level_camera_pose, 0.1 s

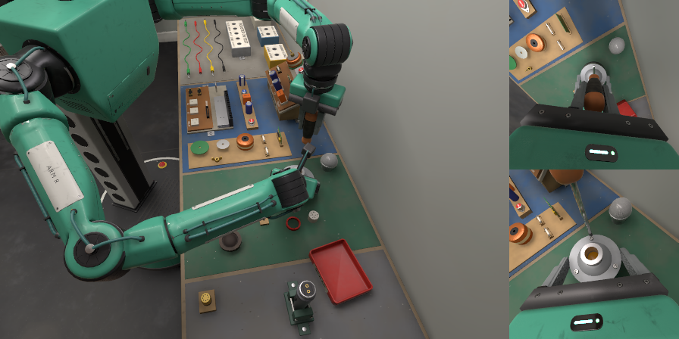R 121 644 476, 23 72 66, 94 1 -34, 98. L 138 484 519, 0 100 1, 88 0 -47, 29. Base. Camera 1497, 0 78 62, 100 0 0
R530661369523572566594501466098 L534621380500600501588500453029 B500500500

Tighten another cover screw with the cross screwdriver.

R530661369523571566594501466088 L534622380500600501588500453000
